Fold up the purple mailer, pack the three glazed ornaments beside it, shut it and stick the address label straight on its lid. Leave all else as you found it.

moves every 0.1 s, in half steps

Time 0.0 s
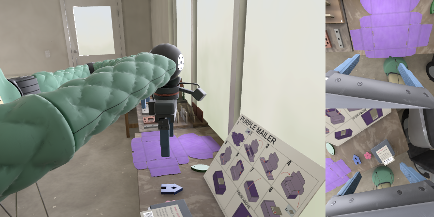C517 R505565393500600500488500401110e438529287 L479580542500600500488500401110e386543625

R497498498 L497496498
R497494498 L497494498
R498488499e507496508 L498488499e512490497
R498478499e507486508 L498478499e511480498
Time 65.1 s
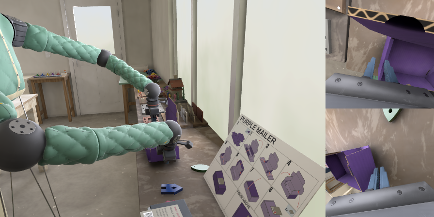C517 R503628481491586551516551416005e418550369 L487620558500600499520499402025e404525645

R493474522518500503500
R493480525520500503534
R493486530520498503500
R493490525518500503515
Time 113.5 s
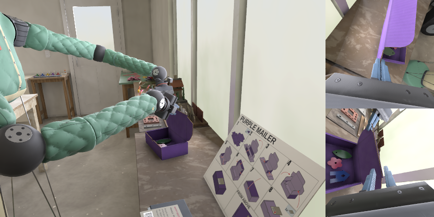C517 R517579515543543579548415520024e416553369 L506595568517586451408496461002e391517659

R497458428486500535500
R521472430483498539500
R547510445488498526500
R558538466492500517503
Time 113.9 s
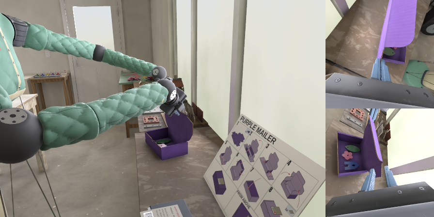C517 R523577500530560574567432528030e420542364 L506595568516586451408496461002e391517659

R553540483487500523500
R539526495481500535500
R524514501474502548500
R516506505470504555500
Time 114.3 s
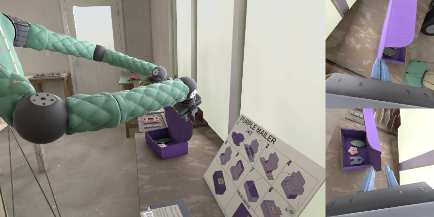C517 R531583499509577563584460536030e430537376 L506595568517586451408496461002e391517659

R514500505469502557500e574444617
R511500506471502551500
R509498504477502537500
R502500501483500525500
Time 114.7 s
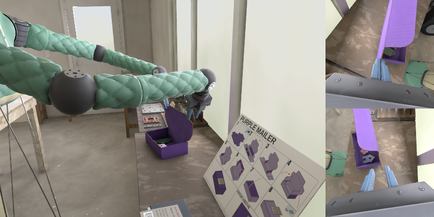C517 R534584501483586548592496539030e442526396 L506595568516586451408496461002e391517659

R500496497493500512500
hold
hold
hold
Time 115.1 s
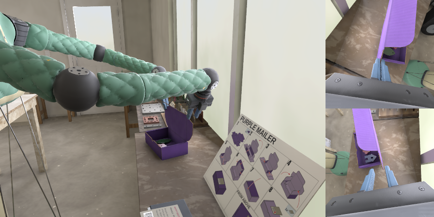C517 R534584501478586545592503539030e444525399 L506594568517586452408496461002e391517659

hold
hold
hold
hold
R497496500 L497498500
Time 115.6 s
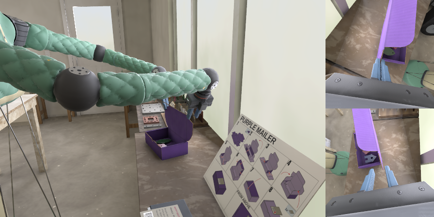C517 R534584501478587545592502539030e444525399 L506595568516586451408496461002e391517659

hold
hold
hold
R494518508
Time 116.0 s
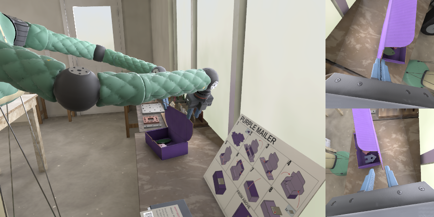C517 R534584502479587545592502539030e444525400 L506595568516586451408496461002e391517659

R490538520500498500497
R489546527
R492542524500498500500
R492524514500498500473
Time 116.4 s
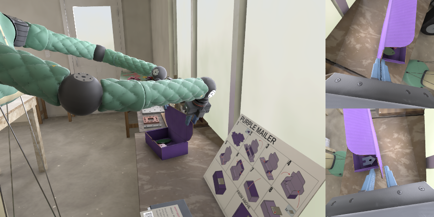C517 R533595507477586545591503541017e443530406 L506595568516586452408495461002e391517659

hold
R497496498
R497496498501502498500 L495498496503496500500
R491496496501516496500e499502494 L489498494505482496500
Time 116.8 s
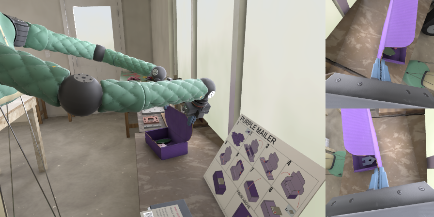C517 R532595507478586545591503540002e443531406 L506595568517586452408496460002e391517659

R485496493502532494500 L484498491505466494500
R482496494501546496500 L482498487505452496500
R481496495501558498500 L482498487503440500500
R480498497502564497500 L483498482502436497500e494538491
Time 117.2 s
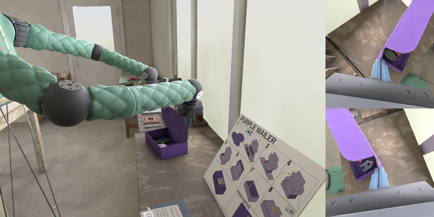C517 R529595507500586550600499502002e439533392 L503595566537586466432501427002e387515663

R477498497504564495500 L482500481502436494500e489572482
R474498498505564494500 L483500479502436494500e495578474
R473500499508568493500e471542478 L484502478502432491500e511566466
R476502502509566492500e466562492 L487504478501434488500
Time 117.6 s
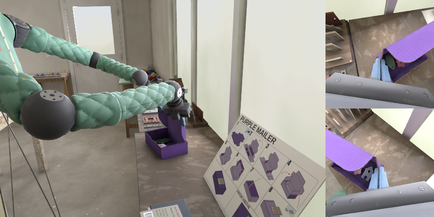C517 R524595507529584546588495453002e432536380 L499595562554583490475505403002e383529660

R475504503512564491500e467564500 L488506476500434487500
R475506503514560491500 L488506476499436484500
R475506503516558489500 L487508475499442482500
R475508503518552486500 L485510476499448479500
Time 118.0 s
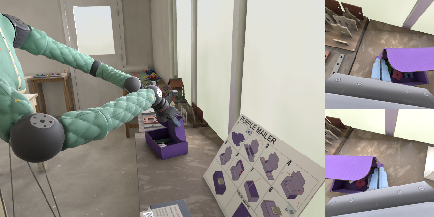C517 R519596508552577537562495422002e424550379 L497596558563577514517504401002e387542651

R473512502522546481500 L483512477501452473500e518562443
R471516498523536477500 L480516477501462468500
R471518495523528473500 L480520477504472465500
R473524492524518465500 L476526482509484462500
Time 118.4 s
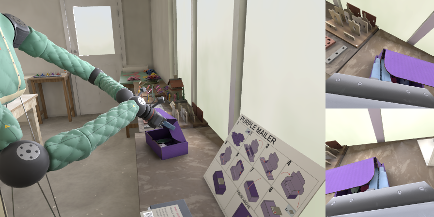C517 R514599508574561529535502407002e411568381 L493599554572560535546498411002e388554641

R473528489522506461500 L474530485516494459500e489542474
R474530488516496459500 L474530488519504462500e492530481
R478532486512490458500 L477532490524508465500e489526484
R484528488505488464500 L482528494525510471500e492518487
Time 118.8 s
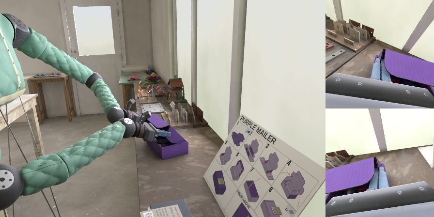C517 R508606505588528537538502408002e392584379 L488606551587529540543497410002e384561638

R487520490500488470514 L485522496523512480500e498510493
R490514493496490482500 L491514498516508489500e501504496
R495504496498494493500
R500500497498498499500
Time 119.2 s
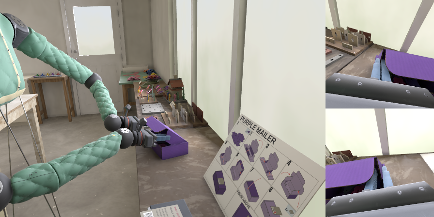C517 R507609504589519542543497410016e384589379 L486609551591519538538502408002e383562638

R498500496
R484496491
R472492484e496494479
R457488477
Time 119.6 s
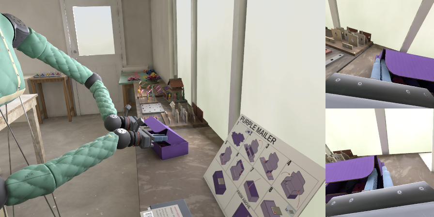C517 R503608502589519542543496410016e382588376 L486609551591518538538502408002e383562638

R446484472500500500506
R435478466495494504500
R431470462488488506511
R449468468476478512500e539418416
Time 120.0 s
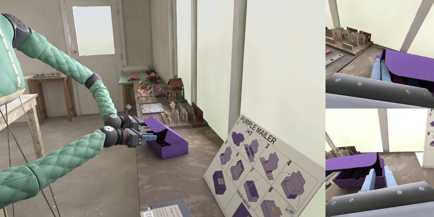C517 R489604495585525546550492414027e378583363 L486609551591519538538502408002e383562638

R473472479467466517500e571396426
R488472486463462519505e585386441
R492472494461460521500e591384459
R492470504460460523500e590392481
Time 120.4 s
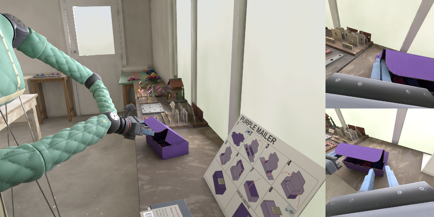C517 R487599493568547556570480431032e393560350 L486609551590519538539503408002e383562638

R494470511459458521507e589406502 L497498500
R499470524457456523500e588428529
R503470535455454523506e586456558
R503470545451452525500e589476588
